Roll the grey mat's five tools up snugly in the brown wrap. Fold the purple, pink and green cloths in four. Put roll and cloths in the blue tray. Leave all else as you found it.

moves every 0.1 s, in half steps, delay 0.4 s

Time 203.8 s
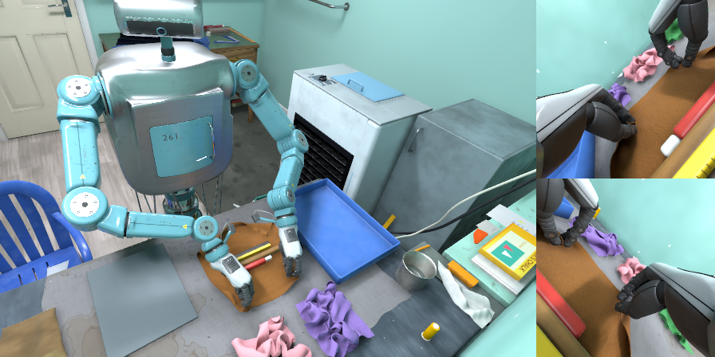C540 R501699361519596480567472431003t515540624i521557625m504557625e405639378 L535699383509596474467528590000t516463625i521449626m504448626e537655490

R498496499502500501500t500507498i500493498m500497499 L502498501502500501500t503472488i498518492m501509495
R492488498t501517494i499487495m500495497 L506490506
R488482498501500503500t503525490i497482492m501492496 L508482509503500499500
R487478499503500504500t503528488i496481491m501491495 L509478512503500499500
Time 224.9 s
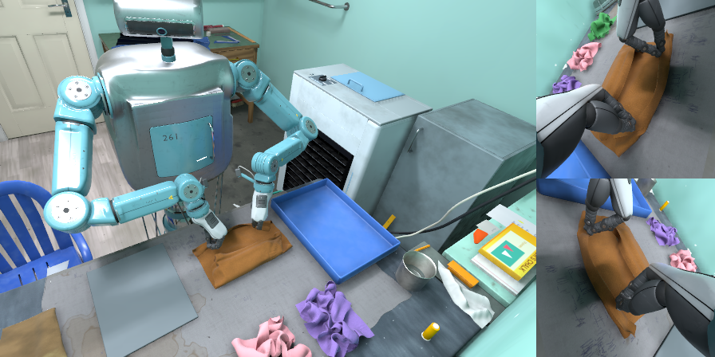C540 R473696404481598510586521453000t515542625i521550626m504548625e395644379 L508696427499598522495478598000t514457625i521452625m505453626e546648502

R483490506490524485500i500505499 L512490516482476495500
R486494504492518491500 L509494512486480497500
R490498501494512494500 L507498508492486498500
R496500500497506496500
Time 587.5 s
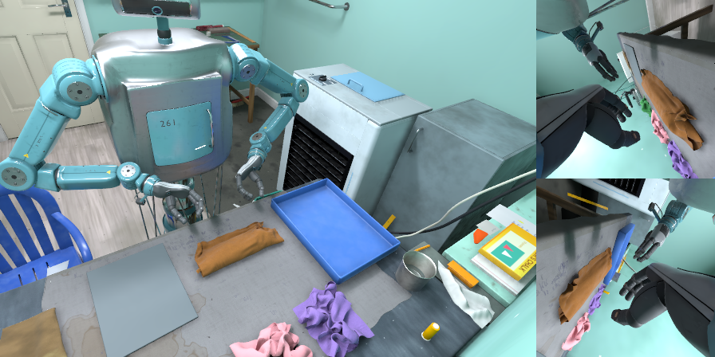C540 R457674409555534424582492556030t515524624i521569625m504569626e341647418 L505674438544533416586511549030t515476625i521431626m504431625e538626546

R498496487516506500500 L501498489507494516500t500511500i500489500m500489500
R496496479522510501500 L503496483511490522500t500515500i500485500m500485500
R494494474528512500500 L505496480512488527500t500517500i500483500m500483500
R495492472532514500500 L504496477513488530500t500518500i500483500m500483500
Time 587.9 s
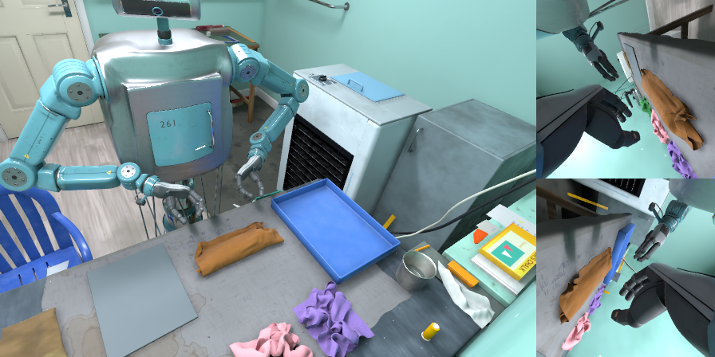C540 R458674409556534424582491556030t515524624i521569625m504569626e341647418 L505674438544533416586511549030t515476625i521431626m504431625e539627546

R495494468532514500500 L505498475514486533500t500518499i500483499m500482500
R495494465533514498500 L504498472513486535500t500516498i500488499m500484500
R493492464533514498500 L501498473511486534500i500491498
R493492464533512498500 L501498473512484532500
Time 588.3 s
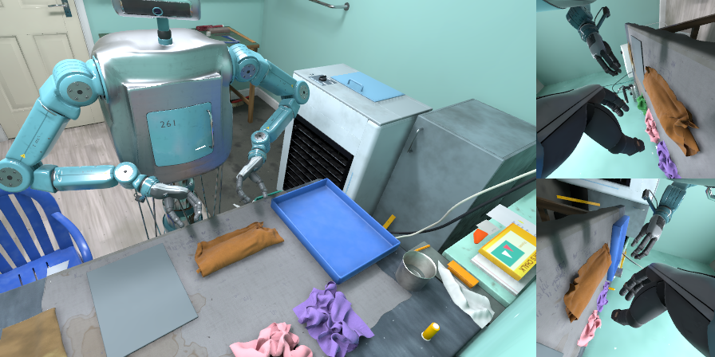C540 R457673406551545427585483549030t515524624i521569625m504569626e341646415 L506673435543545422581520556060t515491625i521415626m504415625e539628544

R494494462533514498500 L501500473512482532500
R496494459532514500500 L500500472511480529500i500499500
R494494458530516501500 L498500471512478527500
R495492456529516502500 L495500472513476526500
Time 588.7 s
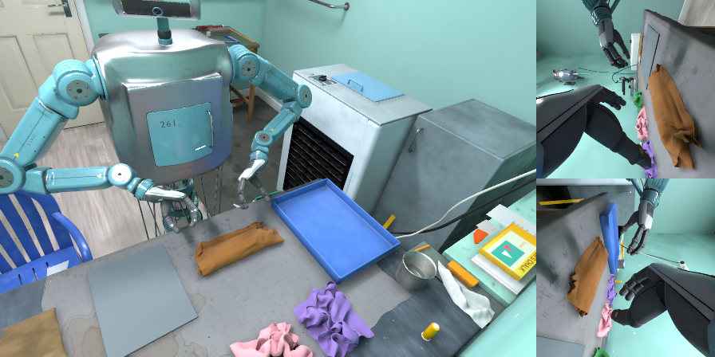C540 R455672398544564437590471533030t515524624i521569625m504569626e341643410 L506674429537564432566533567096t515512623i521396624m504394626e541630538

R495492456528516504500 L493502471513476526500
R497492457528516504500 L492506473512474523500
R496494459526516503500 L492508473512472523500
R498494460523516504500 L491508475513472521500
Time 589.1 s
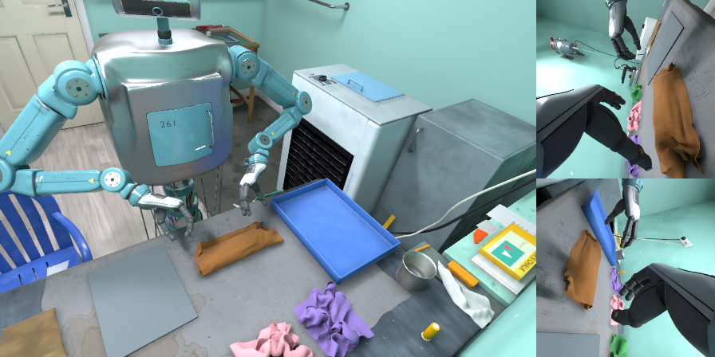C540 R453672390538577449592465515030t515524624i521569625m504569626e341639404 L506674424531577444547539579096t515512623i521394624m504394626e541634532

R498494460523516504500 L491510475512470520500
R498494462523516504500 L490512474512470520500e465540455
R497494464520516505500 L489512475513470519500e464536454
R499494465520516505500 L489512478511470518500e459534454
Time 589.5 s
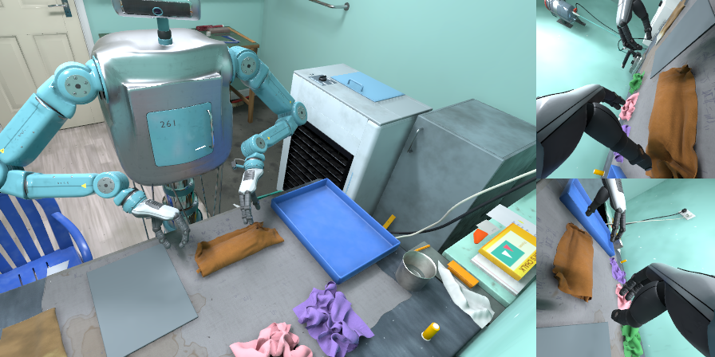C540 R452671381530587461594466498030t515524624i521569625m504569626e342635398 L504676419527586457524537590096t515512623i521394624m504394626e537642524

R499494465520516505500 L489514478511468518500
R500494468519514506500 L488514480511468518500
R499494469517514507500 L488514480512470516500
R501496470517516507500 L488514480514470517500
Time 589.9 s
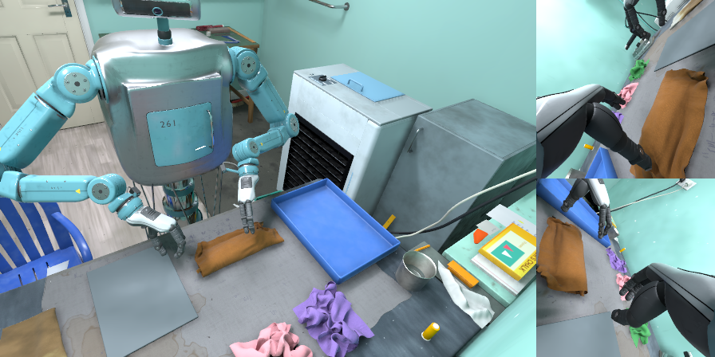C540 R451670374523593472594471481030t515524624i521569625m504569626e345632393 L502679414522593471498530595096t515512623i521394624m504394626e530650514

R501496470517516507500 L487514481514468517500
R500496472517514507500 L488514484512470516500
R500496475516512509500 L490514485510472515500
R501496482512510507500 L492510489509478512500
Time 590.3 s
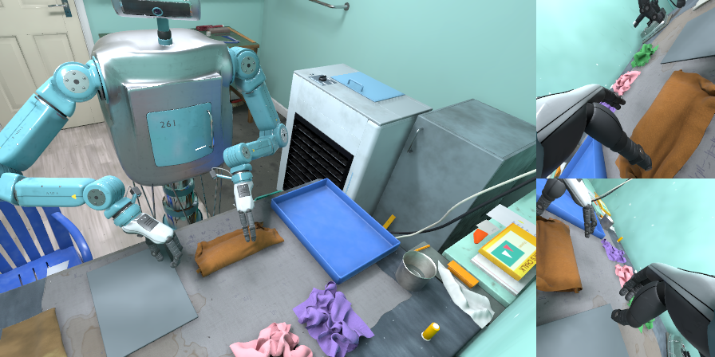C540 R451669368517597482592478469030t515524624i521569625m504569626e348631390 L499682410516597482476522595096t515512623i521394624m504394626e520657505

R501496487509508505500 L493506492507484508500
R499498493 L496504495504492505500
hold
R500500500
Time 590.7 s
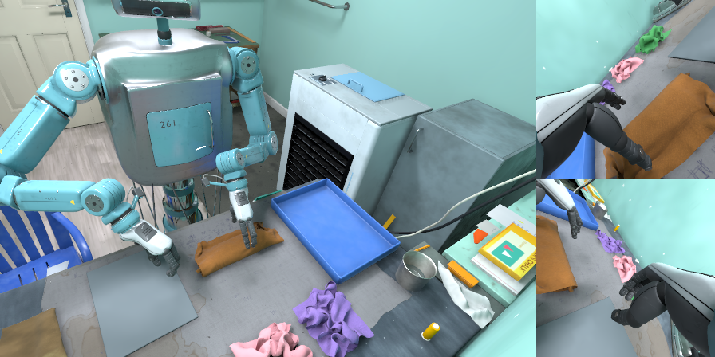C540 R451668362510599494589489456030t515524624i521569625m504569626e352630386 L496685407505600494452508587096t515512623i521394624m504394626e511661497

hold
hold
R500506500 L500498500
R500512500e502514501 Le505508496
R500520500e503528502 Le507518492
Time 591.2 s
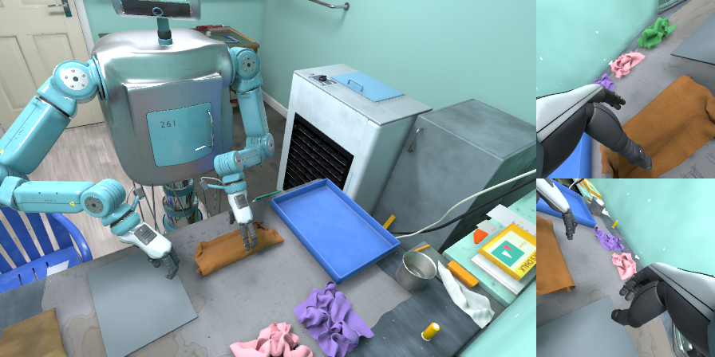C540 R451668361508600496588491454030t515524624i521569625m504569626e354630385 L496686406503600497447504585096t515512623i521394624m504394626e507661494

R500526500e503536499 Le505528487
R500532500e503540499 Le504532484
R500536500500502500500e503544499 Le504536481
R500538500e503548499 L500498500e503538479
R500540500e504550497 Le502540476
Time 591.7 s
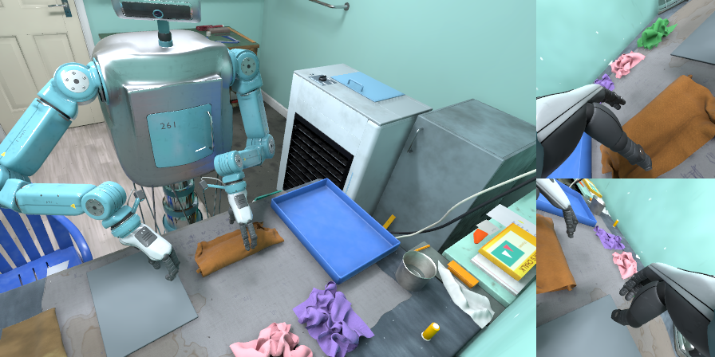C540 R451670361508600497588491454030t515524624i521569625m504569626e354633386 L496686406503600497447504585096t515512623i521394624m504394626e508663493

R500540500e504548497 Le503540474
R500538500e502546497 Le503538474
R500536500e504544497 Le501534473
R500532500e503538499 L500500500e502530476
